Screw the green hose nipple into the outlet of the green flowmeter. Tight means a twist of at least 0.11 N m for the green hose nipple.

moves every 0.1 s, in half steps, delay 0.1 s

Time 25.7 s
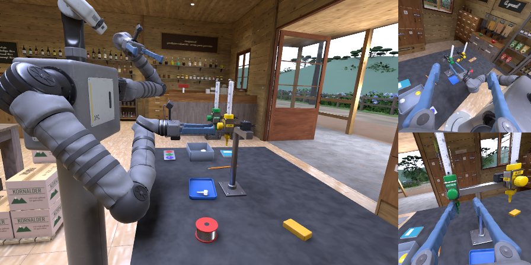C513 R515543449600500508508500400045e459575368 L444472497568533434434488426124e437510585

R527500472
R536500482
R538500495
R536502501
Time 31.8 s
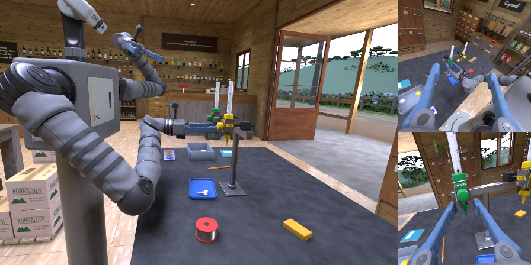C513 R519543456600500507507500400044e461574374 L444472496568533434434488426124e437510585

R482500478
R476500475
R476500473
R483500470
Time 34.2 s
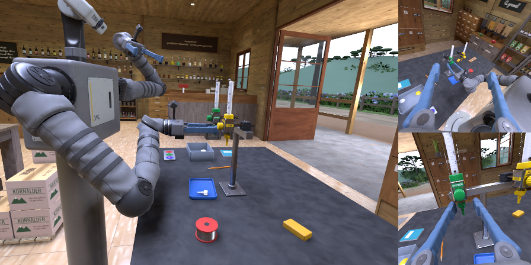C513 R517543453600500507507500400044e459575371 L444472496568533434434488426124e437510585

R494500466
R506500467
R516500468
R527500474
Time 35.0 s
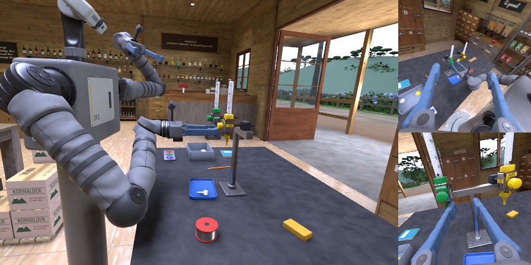C513 R519542445600500507507500400043e460572363 L444472496568533434434488426124e437510585

R517502483
R470500484e489510492
R429500501
R424500551
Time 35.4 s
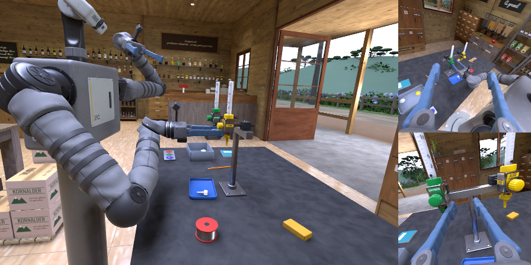C513 R520543443600500507507500400044e459573361 L444472496568533434434488426124e437510585

R454500593
R521500595
R569500568
R554500516e528472501
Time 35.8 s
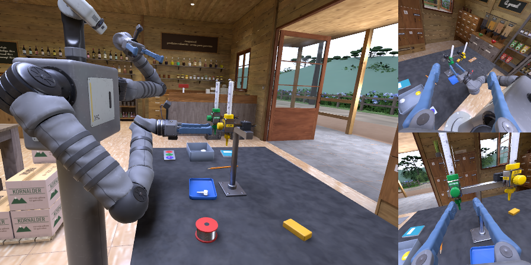C513 R514543455600500506506500400044e459575376 L444472497568533434434488426124e436509585

R510498477
R473500460
R467500459
R479500468
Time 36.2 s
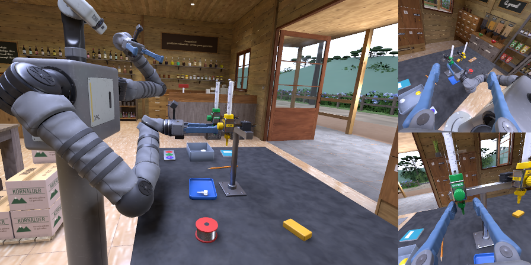C513 R517543453600500507507500400044e459574371 L444472496568533434434488426124e437510585

R493500474
hold
R502500490
hold
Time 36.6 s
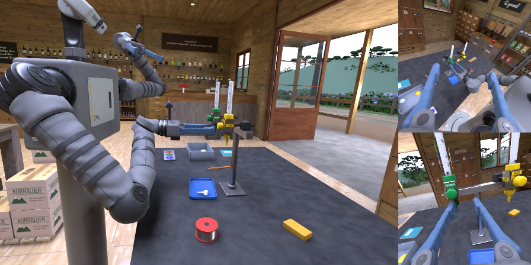C513 R515543449600500507507500400044e458575368 L444472496568533434434488426124e437510585

hold
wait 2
R503500496
R505500493
R506500487
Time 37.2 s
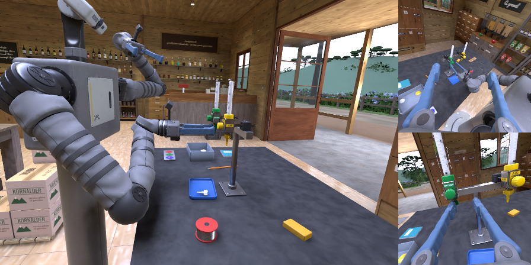C513 R515543449600500507507500400044e458575368 L444472496568533434434488426124e437510585

R511500486
R513500486
R514500488
R518500491
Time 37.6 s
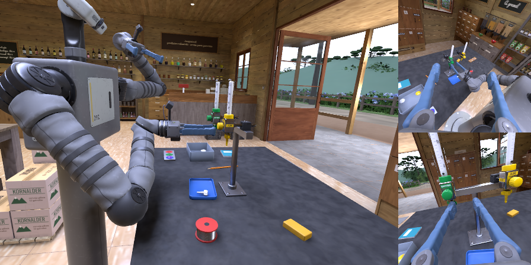C513 R515543447600500507507500400044e458574365 L444472496568533434434488426124e437510585

R520500493
R519500495
R519500497
R520502500
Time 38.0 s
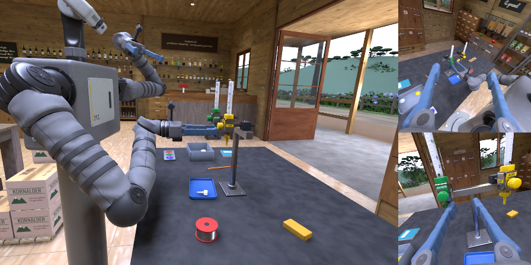C513 R517542445600500507507500400044e459573363 L444472496568533434434488426124e437510585

R522502502
R500500500500500500500
hold
R491500502
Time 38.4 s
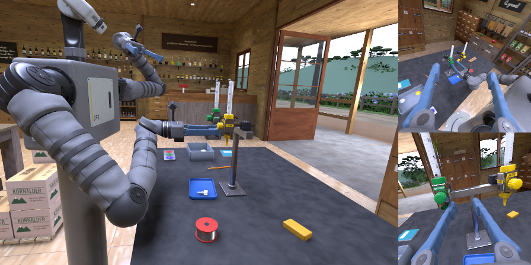C513 R519543445600500507507500400044e459573362 L444472496568533434434488426124e437510585

hold
hold
hold
hold
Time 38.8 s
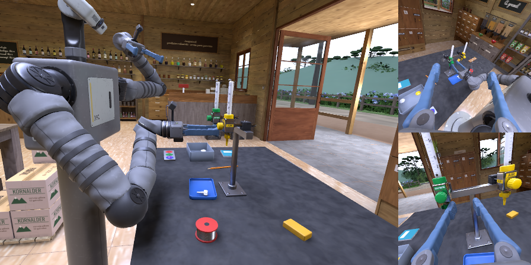C513 R518542445600500507507500400044e459573363 L444472496568533434434488426124e437510585

R504500503500502500500
R510500502
R514500503
R516500501
hold
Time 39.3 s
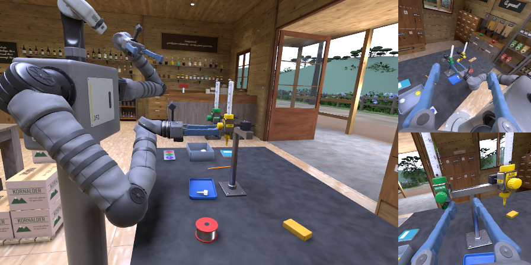C513 R518542445600500507507500400043e459573363 L444472496568533434434488426124e437510585

hold
hold
R505500505
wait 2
R506500503
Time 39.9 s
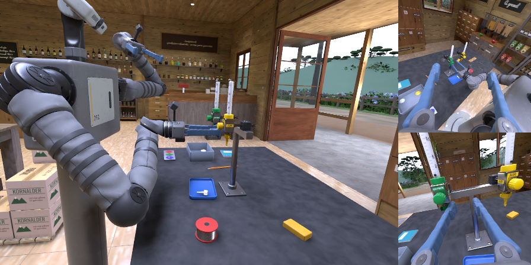C513 R520543445600500507507500400043e460572363 L444472496568533434434488426124e437510585

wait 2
R499500492500500502500
R489500484
R467500490
R448498505500500500500
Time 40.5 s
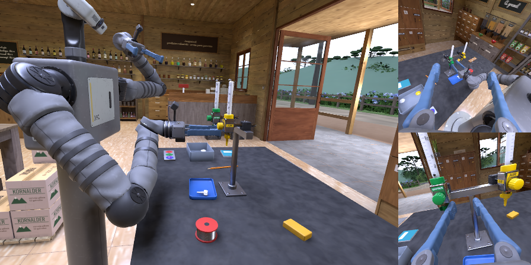C513 R519543444600501507507500400044e459573362 L444472497568533434434488426124e437510585

R450500538
R466500561
R501500573
R528500568
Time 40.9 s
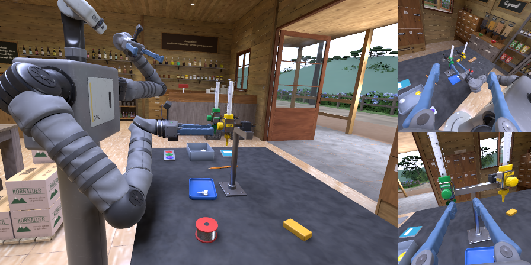C513 R512543449600501507507500400044e457577371 L444472496568533434434488426124e437510585

R542500546
R542500524
R529500507
hold
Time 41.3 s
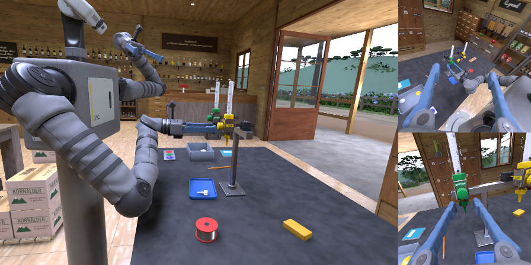C513 R518543456600500506506500400044e459575376 L444472496568533434434488426124e436509585

hold
hold
hold
R498500498
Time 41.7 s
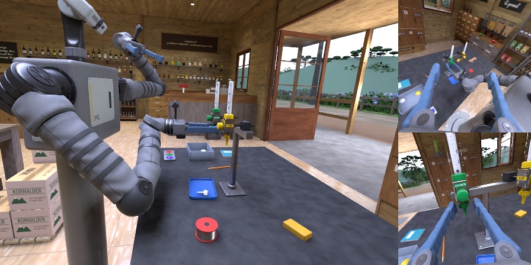C513 R520543457600501507507500400044e460574375 L444472496568533434434488426124e437510585

R497500493
R496500489e503496486
R494498487
R492498488
R492500490
